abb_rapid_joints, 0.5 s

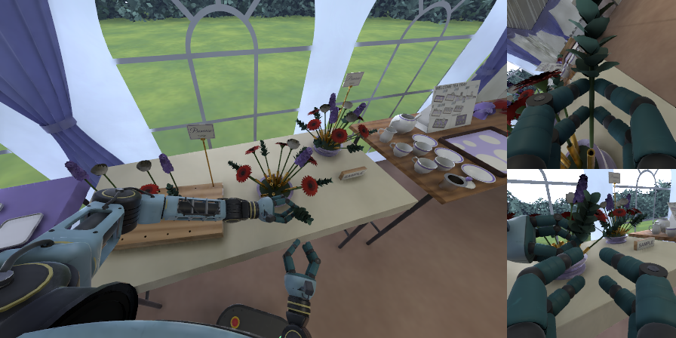R joints -14 28 -62 103 74 68 28, 355 -80 125, 99 3 12, 4 -100 -8, 16, tips 19 -16 131, 19 16 131, -19 16 131, -19 -16 131. L joints 52 39 -95 92 40 17 53, 477 -40 139, 38 -91 -17, -63 -12 -77, 1, tips 19 9 131, 19 -9 132, -19 -9 132, -19 10 131. Torso joints 742. Base. Camera 130 20 683, 67 17 -72, 24 -97 0
T_ROB_R: MoveAbsJ [-14.2,28.0,-62.2,102.9,74.0,67.8,27.7], vmax, fine, tool0;
T_ROB_R: g_MoveTo 16.4;
T_ROB_R: Set_thumb [19.0,-16.4,130.9];
T_ROB_R: Set_index [18.6,16.2,130.9];
T_ROB_R: Set_middle [-18.6,16.3,130.6];
T_ROB_R: Set_ring [-18.6,-15.6,130.9];
T_ROB_L: MoveAbsJ [51.6,38.8,-95.2,92.0,40.4,17.1,52.9], vmax, fine, tool0;
T_ROB_L: g_MoveTo 1.4;
T_ROB_L: Set_thumb [18.8,9.0,131.2];
T_ROB_L: Set_index [18.6,-8.6,131.6];
T_ROB_L: Set_middle [-18.6,-8.7,131.6];
T_ROB_L: Set_ring [-18.6,9.6,131.3];
Set_torso [741.7];
Set_base [0.0,0.0,0.0];

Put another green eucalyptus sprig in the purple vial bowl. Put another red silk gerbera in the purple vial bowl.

T_ROB_R: Set_thumb [19.0,-16.7,131.4];
T_ROB_R: Set_index [18.6,16.3,130.6];
T_ROB_R: Set_middle [-18.6,16.4,130.6];
T_ROB_R: Set_ring [-18.6,-16.0,131.0];
T_ROB_L: MoveAbsJ [52.6,37.9,-96.7,88.5,39.6,19.5,54.4], vmax, fine, tool0;
T_ROB_L: g_MoveTo 0.0;
T_ROB_L: Set_thumb [18.8,5.0,129.6];
T_ROB_L: Set_index [18.6,-2.4,129.2];
T_ROB_L: Set_middle [-18.6,-3.0,129.6];
T_ROB_L: Set_ring [-18.6,4.5,129.5];
Set_base [-0.2,0.1,0.0];
